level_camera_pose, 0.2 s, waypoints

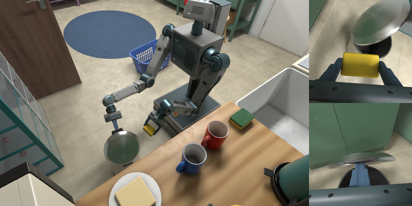R -246 988 646, 32 49 -81, -93 0 -37, 0. L -28 996 662, -50 83 -25, -73 -24 64, 79. Camera 1548, 0 74 67, 100 0 0
R439747411532549419407500463000 L493749416450583475427476564079

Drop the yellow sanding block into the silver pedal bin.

R445740399535535413407501463000 L493749416450583475428476564069
